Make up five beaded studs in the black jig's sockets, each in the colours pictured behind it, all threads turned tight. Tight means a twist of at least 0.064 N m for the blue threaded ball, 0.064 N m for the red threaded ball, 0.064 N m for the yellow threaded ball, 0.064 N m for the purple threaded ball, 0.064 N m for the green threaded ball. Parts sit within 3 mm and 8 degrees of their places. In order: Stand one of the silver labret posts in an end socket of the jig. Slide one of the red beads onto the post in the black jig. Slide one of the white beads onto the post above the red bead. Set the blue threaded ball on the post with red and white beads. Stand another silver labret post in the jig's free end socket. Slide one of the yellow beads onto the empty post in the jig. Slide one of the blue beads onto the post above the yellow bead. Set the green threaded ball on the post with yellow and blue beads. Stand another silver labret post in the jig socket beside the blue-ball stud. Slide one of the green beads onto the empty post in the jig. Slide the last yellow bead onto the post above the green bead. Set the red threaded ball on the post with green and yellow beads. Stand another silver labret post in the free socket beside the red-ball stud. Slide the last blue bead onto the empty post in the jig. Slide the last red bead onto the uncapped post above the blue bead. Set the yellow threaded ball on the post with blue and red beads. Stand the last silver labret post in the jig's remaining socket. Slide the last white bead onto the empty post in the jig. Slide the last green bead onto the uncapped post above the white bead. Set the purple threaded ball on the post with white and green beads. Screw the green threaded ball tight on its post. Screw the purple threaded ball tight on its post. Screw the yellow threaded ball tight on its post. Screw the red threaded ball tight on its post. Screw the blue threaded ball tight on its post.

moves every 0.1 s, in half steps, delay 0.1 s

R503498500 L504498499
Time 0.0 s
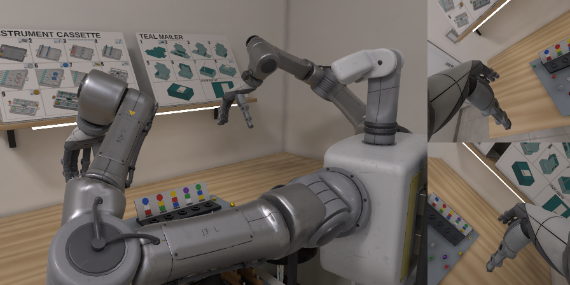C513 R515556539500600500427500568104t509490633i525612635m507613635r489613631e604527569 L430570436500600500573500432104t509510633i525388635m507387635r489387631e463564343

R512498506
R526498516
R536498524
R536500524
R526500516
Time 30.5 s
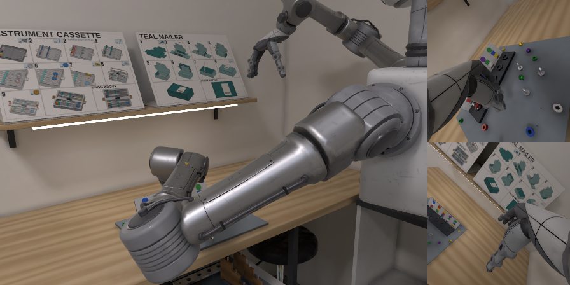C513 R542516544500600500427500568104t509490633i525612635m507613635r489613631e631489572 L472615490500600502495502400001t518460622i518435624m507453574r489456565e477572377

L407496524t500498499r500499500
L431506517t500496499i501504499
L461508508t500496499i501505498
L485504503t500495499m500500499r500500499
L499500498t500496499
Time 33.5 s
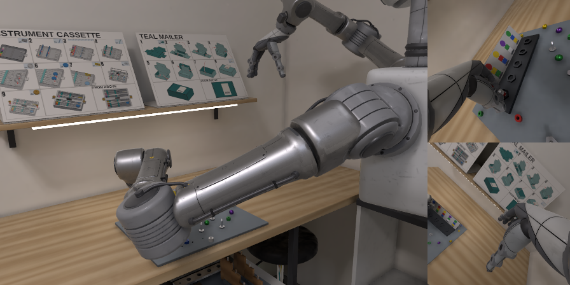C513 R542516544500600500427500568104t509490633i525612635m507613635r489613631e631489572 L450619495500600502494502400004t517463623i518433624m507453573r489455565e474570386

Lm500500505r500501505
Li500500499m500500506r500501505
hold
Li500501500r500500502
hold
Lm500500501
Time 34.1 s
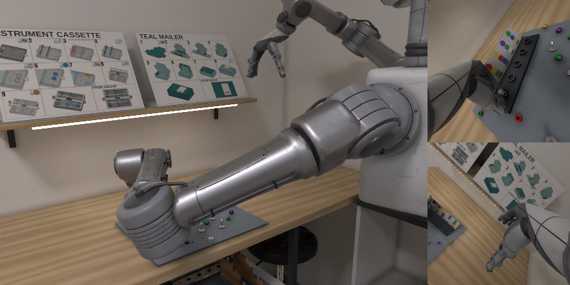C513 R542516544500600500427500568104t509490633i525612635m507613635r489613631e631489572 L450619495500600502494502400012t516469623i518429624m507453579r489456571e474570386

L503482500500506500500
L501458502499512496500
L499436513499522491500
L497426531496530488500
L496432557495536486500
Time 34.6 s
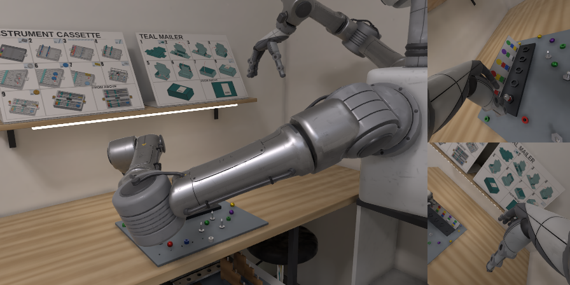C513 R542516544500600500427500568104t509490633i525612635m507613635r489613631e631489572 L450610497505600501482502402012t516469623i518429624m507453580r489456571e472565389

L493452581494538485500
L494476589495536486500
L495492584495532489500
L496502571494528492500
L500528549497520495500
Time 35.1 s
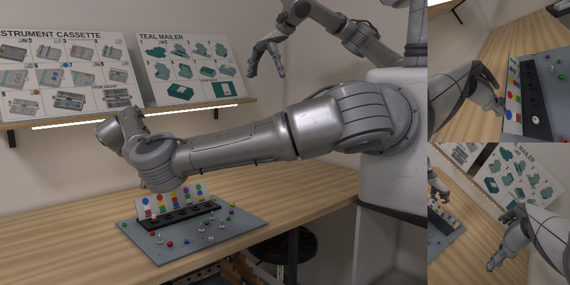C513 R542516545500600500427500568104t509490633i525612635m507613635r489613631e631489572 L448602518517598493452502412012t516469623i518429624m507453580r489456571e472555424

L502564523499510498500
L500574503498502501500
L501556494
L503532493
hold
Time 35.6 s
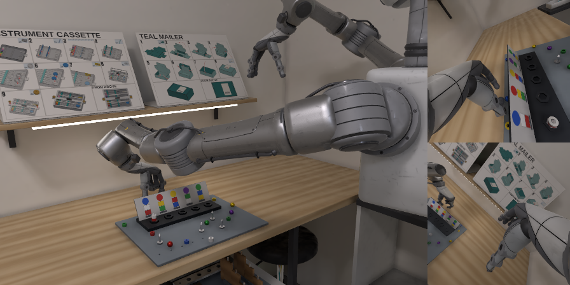C513 R542516545500600500427500568104t509490633i525612635m507613635r489613631e631489572 L448617523518598490446502416012t516469623i518429624m507453580r489456571e482554447

hold
hold
hold
hold
L504468495
L504444495500496500500
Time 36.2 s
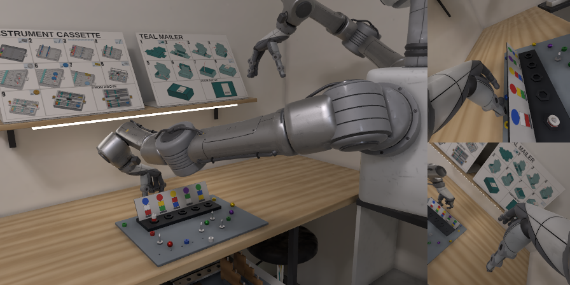C513 R542516545500600500427500568104t509490633i525612635m507613635r489613631e631489572 L447617523518598490446501416012t516469623i518429624m507453580r489456571e482554447

L504446495501478502500
R502498496 L505466494502458503500e466524409
L509474491502446503500
L513474494503434505500
L519476496503426505500
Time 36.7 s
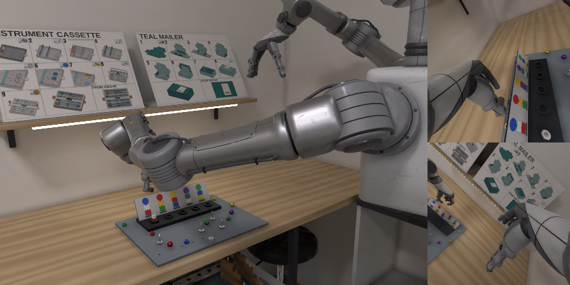C513 R542516544500600500427500568104t509490633i525612635m507613635r489613631e632488572 L448606523517598495469500405012t516469623i518429624m507453580r489456571e474557427

L528478498503424505500
L532482497502424506500
L533488499500424507500
L534492500499424506500
L534496503499424506500
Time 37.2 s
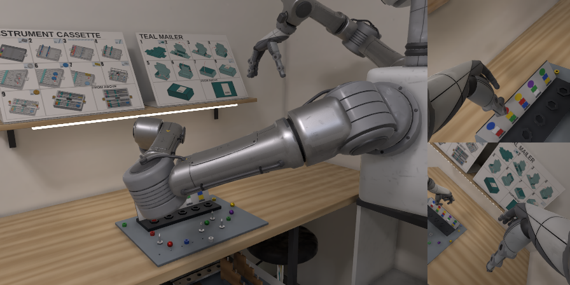C513 R542516544500600500427500568104t509490633i525612635m507613635r489613631e631489572 L454602522511599506537501407012t516469623i518429624m507453580r489456571e472563409

L533498501496422505500
L533498501493422505500
L533498501493422505500
L536500502493424505500
L534502500491424504500
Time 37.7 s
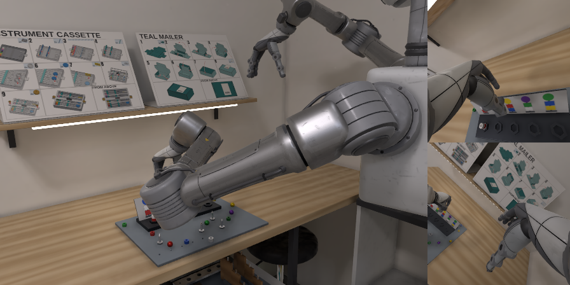C513 R542516545500600500427500568104t509490633i525612635m507613635r489613631e631489572 L462601523502600508588502453012t516469623i518429624m507453580r489456571e478573420

L533502501490422502500
L533504506490426500500e513452588
L529508504492434499500e472382568
L515506494490444500500e468368552
L504502492494468499500e487422534
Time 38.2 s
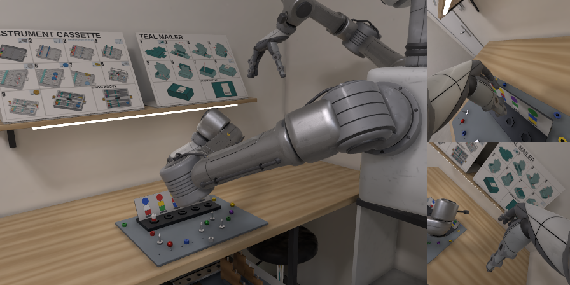C513 R542516545500600500427500568104t509490633i525612635m507613635r489613631e631489572 L471603524497600502598503522012t516469623i518429624m507453580r489456571e481560442

L501496494497488500500e499472516
hold
L500498497
L499496498499508498500
L492488499502526499500e480472478
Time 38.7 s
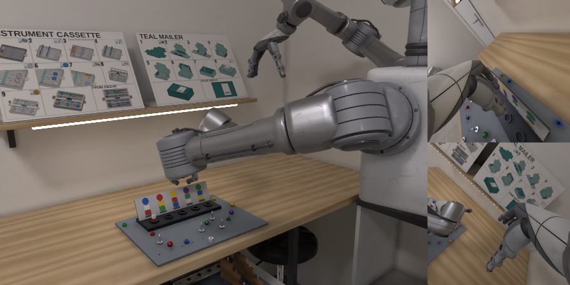C513 R542516545500600500427500568104t509490633i525612635m507613635r489613631e631489572 L471603523497600500595503531012t516469623i518429624m507453580r489456571e481556443

L482480495504548499500e464462452
L475484493507566500500e459468431
L470492492507576500500e460476415
L468496493508578497500e466482409
L467496494507580495500e471482410
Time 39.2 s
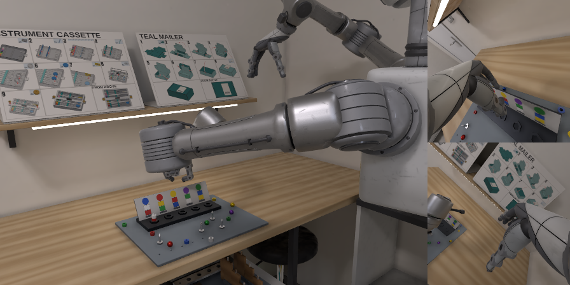C513 R542516545500600500427500568104t509490633i525612635m507613635r489613631e631489572 L466600523498600504599502486012t516469623i518429624m507453580r489456571e472549430

L468496496508580494500e478482416
L468498496508580494500e483480427
L467498494508580494500e487474443
L465500495507580493500
L467500499507578493500
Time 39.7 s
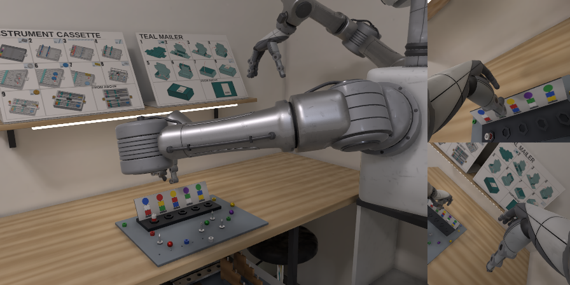C513 R542516544500600500427500568104t509490633i525612635m507613635r489613631e631489572 L458601523507600506565500424012t516469623i518429624m507453580r489456571e467543410

L470502499505574494500
L470506499503570493500
L471508501503568493500
L480512502503572493500
L486520500500576493500
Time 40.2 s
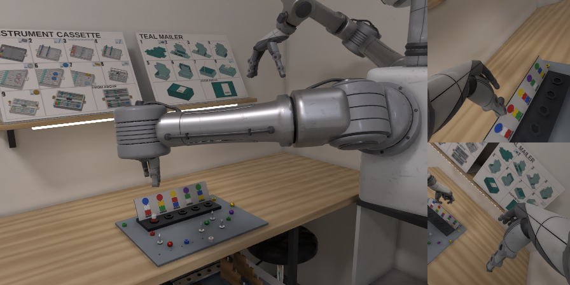C513 R542516544500600500427500568104t509490633i525612635m507613635r489613631e631489572 L450603522516599501503500400012t516469623i518429624m507453580r489456571e466537414

L494526502498568494500
L501532502499556496500
L503534500499544498500e560522631
L505540497497528500500e563522615
L508548494e558516589
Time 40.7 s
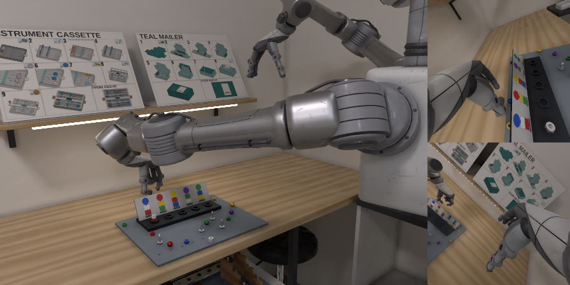C513 R542516545500600500427500568104t509490633i525612635m507613635r489613631e631488572 L447610523519598492450503414012t516469623i518429624m507453580r489456571e476546441

L509534491
L507510493
hold
hold
hold
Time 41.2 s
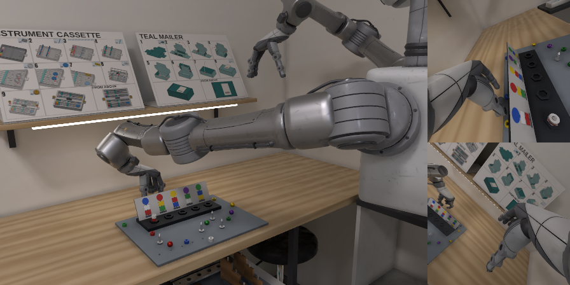C513 R542516544500600500427500568104t509490633i525612635m507613635r489613631e631488572 L447617523519598490446502416012t516469623i518429624m507453580r489456571e483548452

hold
L507468495
L505442494500496500500
L506446491501480502500
L508466490502462503500e450502394
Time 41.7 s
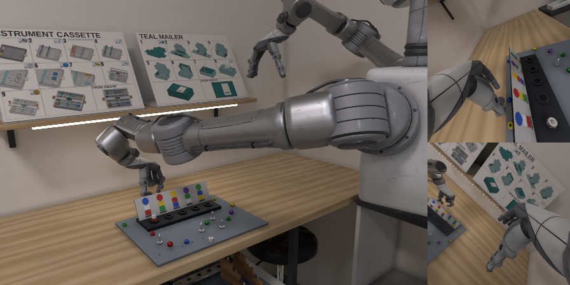C513 R542516545500600500427500568104t509490633i525612635m507613635r489613631e631489572 L447610523518598490448501415012t516469623i518429624m507453580r489456571e479547446

L509476491502452503500e461496395
L511476495502440503500
L517474496503428505500
L524478496503424508500
L531482495502426506500
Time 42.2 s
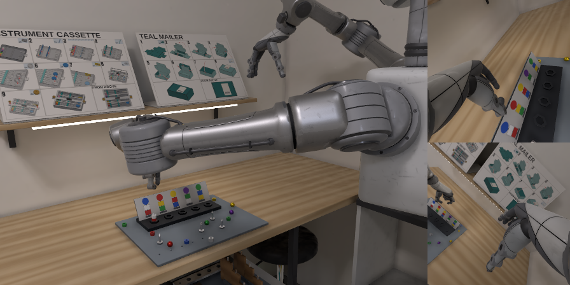C513 R542516545500600500427500568104t509490633i525612635m507613635r489613631e631489572 L449604522516599500498500400012t516469623i518429624m507453580r489456571e468544417

L536486499502426506500
L537490501502424506500
L537492504500424507500
L534496503497424507500
L533498501496422505500
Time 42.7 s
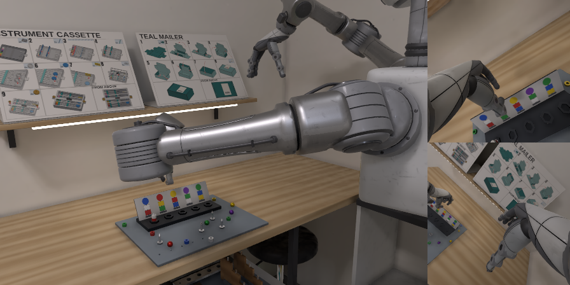C513 R542516544500600500427500568104t509490633i525612635m507613635r489613631e631489572 L459601522506599508567502426012t516469623i518429624m507453580r489456571e467547409

L534498503493422505500
L534500503493422505500
L536500502491422504500e529520594
L533502501490424502500e534516598
L533502501490424502500e538508600
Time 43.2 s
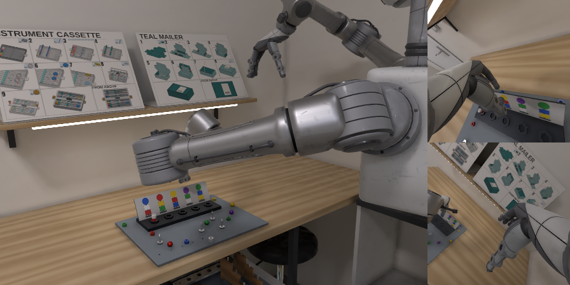C513 R542516545500600500427500568104t509490633i525612635m507613635r489613631e631489572 L466601523499600506598502481012t516469623i518429624m507453580r489456571e472553424

L530506501491428501500e535492592
L526508502490438500500e531476579
L516506499493460500500e522478556
hold
hold
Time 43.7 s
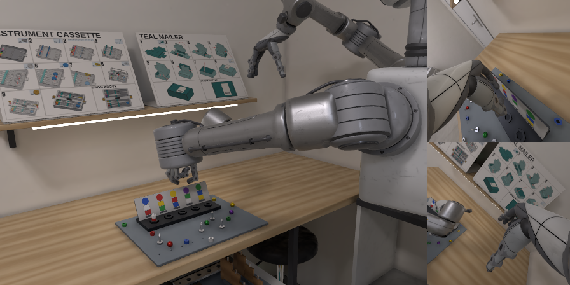C513 R542516545500600500427500568104t509490633i525612635m507613635r489613631e631489572 L472603523497600499595503531012t516469623i518429624m507453580r489456571e479551444

hold
L493488497502522499500e484468484
L486482498504546499500e467450457
L475482493507564500500e460458433
L471490493506574498500e464482420
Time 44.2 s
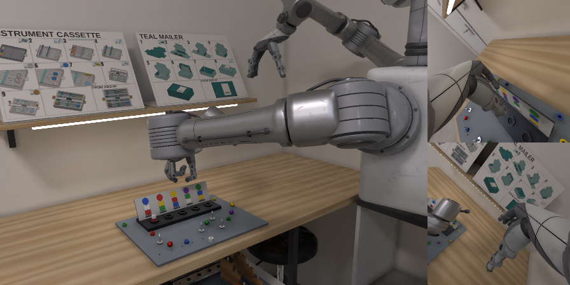C513 R542516545500600500427500568104t509490633i525612635m507613635r489613631e631488572 L470601523497600501599503510012t516469623i518429624m507453580r489456571e476545440

L465496492508578497500e467496408
L467498494508580497500e473498409
L467496494508580497500e478488416
L468498496508580494500e483482427
L465498495508580494500e488478440
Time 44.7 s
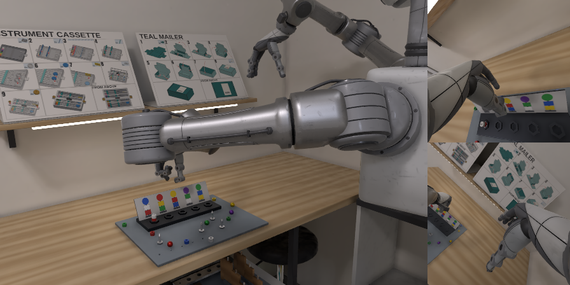C513 R542516544500600500427500568104t509490633i525612635m507613635r489613631e631489572 L461600523503600506582501442012t516469623i518429624m507453580r489456571e468541418

L465500495507580493500
L468502496505578494500
L469502497505572494500
L470504499505568494500
L472504502503566493500e507520544
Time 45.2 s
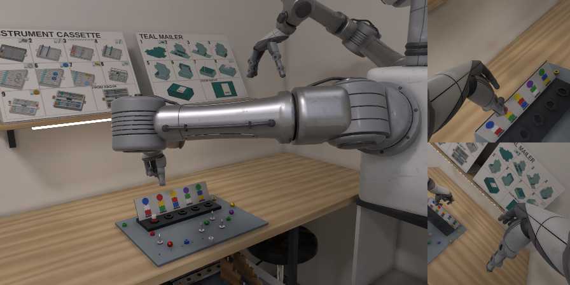C513 R542516544500600500427500568104t509490633i525612635m507613635r489613631e631488572 L453602522513599504526500403012t516469623i518429624m507453580r489456571e466533409

L478510503501568494500
L484518501500574493500
L488524501500574493500
L497532500498562494500
L500536500498548497500
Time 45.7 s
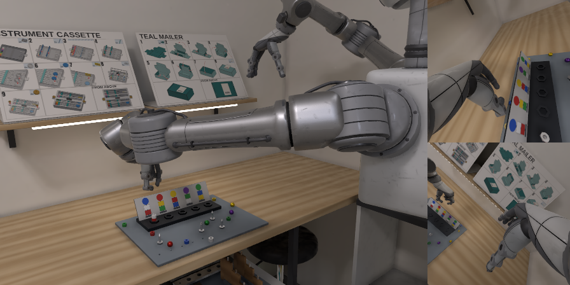C513 R542516544500600500427500568104t509490633i525612635m507613635r489613631e631489572 L447607523519598495463502407012t516469623i518429624m507453580r489456571e470542427

L503540498499532498500
L509546496497516500500
L507536493
L505516494
hold
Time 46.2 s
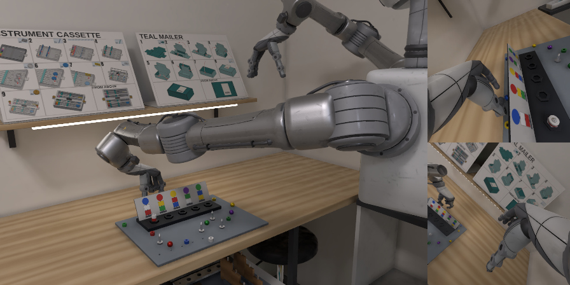C513 R542516545500600500427500568104t509490633i525612635m507613635r489613631e631489572 L447617523520598490446502416012t516469623i518429624m507453580r489456571e481548449

hold
hold
hold
L508476494e494476499
L507456493e483462483
L504448492501494502500e471460462
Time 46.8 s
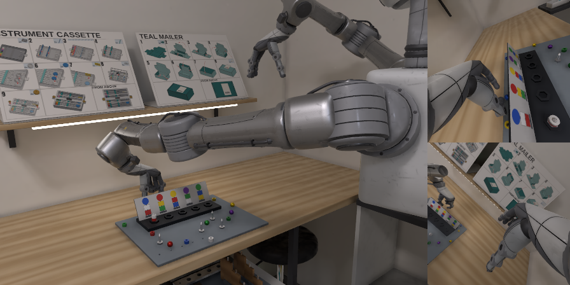C513 R542516545500600500427500568104t509490633i525612635m507613635r489613631e631489572 L447616523519598490446502416012t516469623i518429624m507453580r489456571e481546450

L505460494502476503500e456462426
L505470494502458503500
L509474491502446503500
L513474494503434505500
L518474495503432505500e482418432
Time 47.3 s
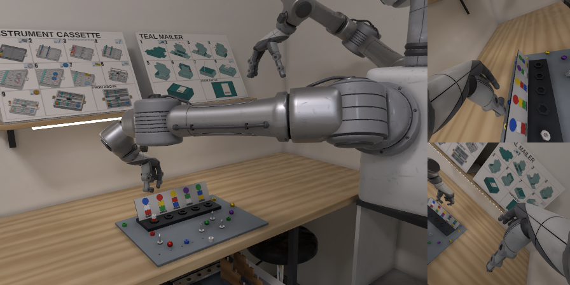C513 R542516544500600500427500568104t509490633i525612635m507613635r489613631e632489572 L448607523518598495469500405012t516469623i518429624m507453580r489456571e470534429

L520480498505448504500
L517486500502464503500
L514492500501470504500
L512494499501472504500
L510492498501472502500e522430536
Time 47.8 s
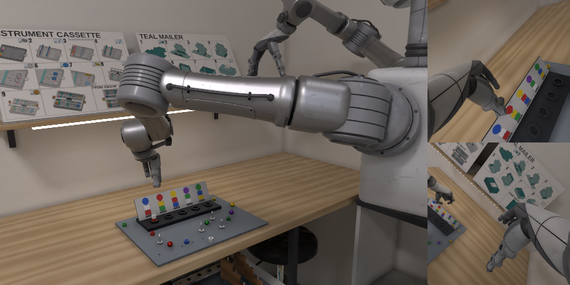C513 R542516545500600500427500568104t509490633i525612635m507613635r489613631e631489572 L451603523514599503514501401012t516469623i518429624m507453580r489456571e468513420

L510490498501474502500e517452525
L517496496500476500500e502492503
L518502495500478500500e488528479
L512500496501478502500
L509498496500478503500
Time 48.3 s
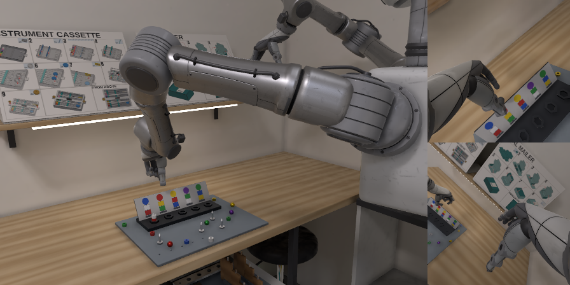C513 R542516545500600500427500568104t509490633i525612635m507613635r489613631e631489572 L454602523512599506535502407012t516469623i518429624m507453580r489456571e470505421

L510496498500478503500
L513496501501478502500
L519496499498462501500
L526496499497442502500e500524522
L533496501496428505500e508514546
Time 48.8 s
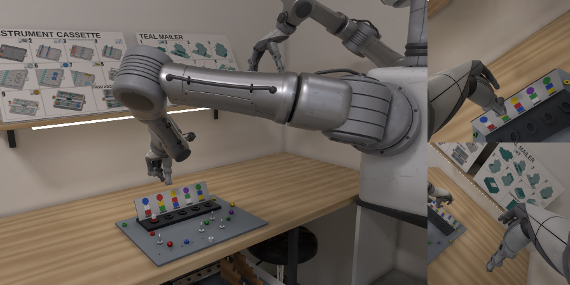C513 R542516544500600500427500568104t509490633i525612635m507613635r489613631e631489572 L457601522508599508557502418012t516469623i518429624m507453580r489456571e468513416

L536498502495424506500e514508566
L537500501493424505500e522506584
L537500501491424504500e529500590
L534500500491424504500e536504597
L534502500491422501500e540510596
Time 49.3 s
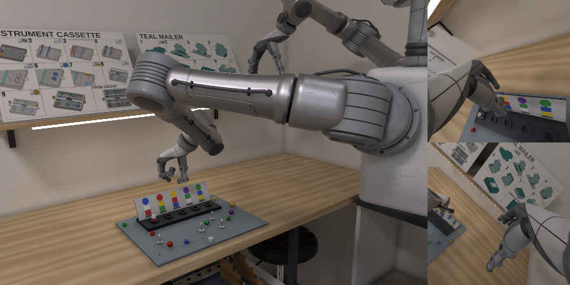C513 R542516545500600500427500568104t509490633i525612635m507613635r489613631e631489572 L465601523500600507596502472012t516469623i518429624m507453580r489456571e472515432

L532506500490428500500e541512586
L527508500492438499500e542506578
L517508500493458500500
L509502499496482501500
hold
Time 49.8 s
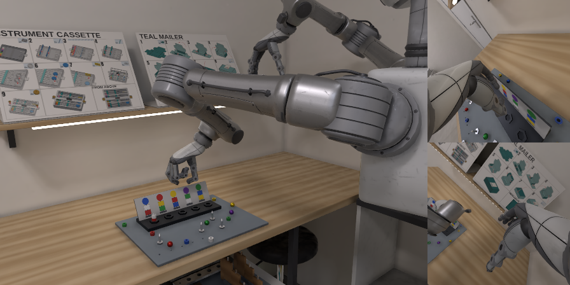C513 R542516545500600500427500568104t509490633i525612635m507613635r489613631e631489572 L471603523498600500595502530012t516469623i518429624m507453580r489456571e481516450

hold
hold
L500500497
hold
L500500497
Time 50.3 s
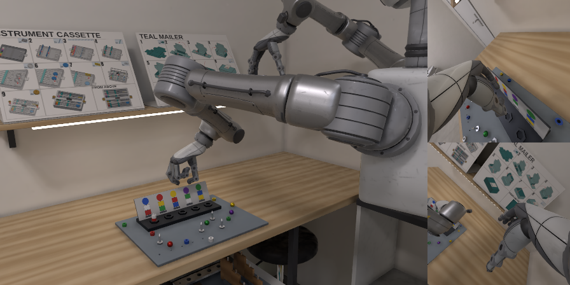C513 R542516545500600500427500568104t509490633i525612635m507613635r489613631e631489572 L472603523497600499595503531012t516469623i518429624m507453580r489456571e481516451

hold
hold
hold
Le494524495
Le486556488
Le482576481
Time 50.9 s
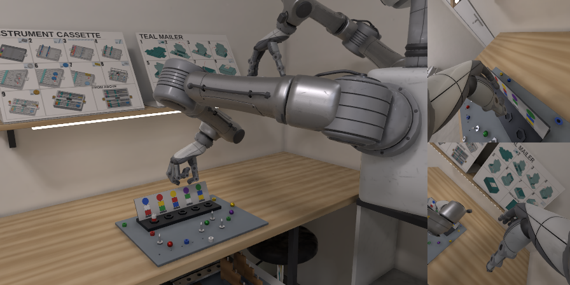C513 R542516545500600500427500568104t509490633i525612635m507613635r489613631e631489572 L472603523497600499595503531012t516469623i518429624m507453580r489456571e481518451

Le488582479
Le493580483
L496494498501514502500
L490486497504534502500
L481480497506556501500
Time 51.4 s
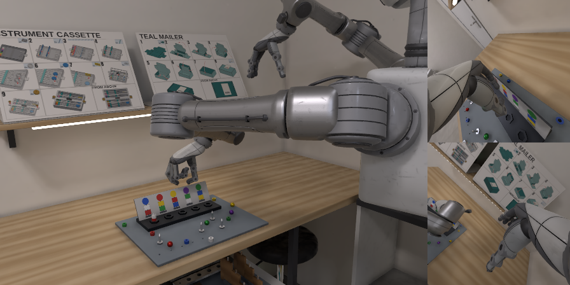C513 R542516545500600500427500568104t509490633i525612635m507613635r489613631e631489572 L470602523497600500598503520012t516469623i518429624m507453580r489456571e476533443

L474488494507570500500
L468494493508578497500
L468498493508580497500
L468498496508580497500
L468498496508580497500
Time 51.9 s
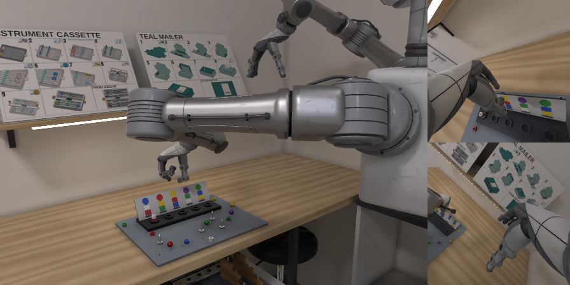C513 R542516544500600500427500568104t509490633i525612635m507613635r489613631e631489572 L464600523500600506591502460012t516469623i518429624m507453580r489456571e469531425

L468498496508580494500
Re496502501 L466498497507580493500e492474454
L469500497504574492500
L473500500505564494500
L477502499505556494500
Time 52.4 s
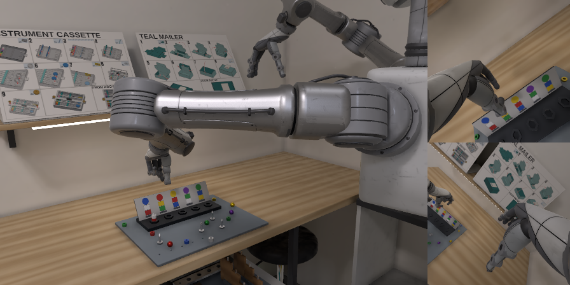C513 R542516544500600500427500568104t509490633i525612635m507613635r489613631e631489572 L455601522510599505544501410012t516469623i518429624m507453580r489456571e466525411

L476502500504552495500
L480502502502550496500e502538528
Re496502501 L487504502500552497500e503582525
L485514496499560496500e509596548
L484520499498570494500
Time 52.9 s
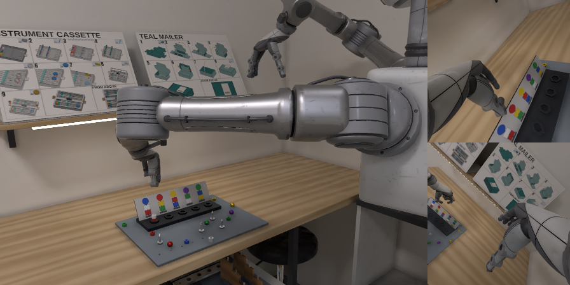C513 R542516544500600500427500568104t509490633i525612635m507613635r489613631e631489572 L449603522516599500491502400012t516469623i518429624m507453580r489456571e467533418

L491528501498570494500
L498534504498558497500
L501538502497546500500
L505542497497528500500
L505544494
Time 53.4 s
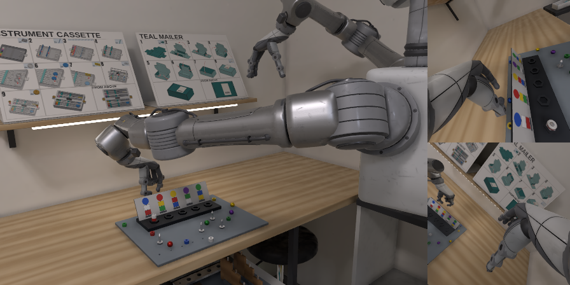C513 R542516545500600500427500568104t509490633i525612635m507613635r489613631e631489572 L447612523519598492448503415012t516469623i518429624m507453580r489456571e476544440

L505530494
hold
hold
hold
hold
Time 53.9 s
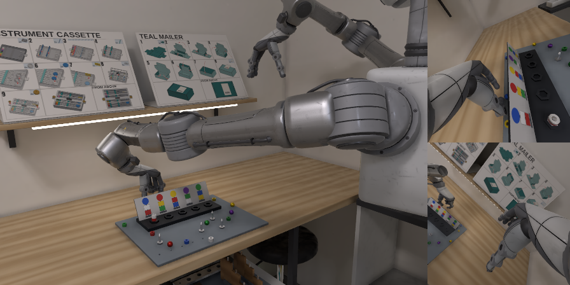C513 R542516544500600500427500568104t509490633i525612635m507613635r489613631e631489572 L447617523518598490446502416012t516469623i518429624m507453580r489456571e482547450

hold
L505468494
L505442494500496500500
L504446492501480502500
L507464493502460503500
L509474491502448503500
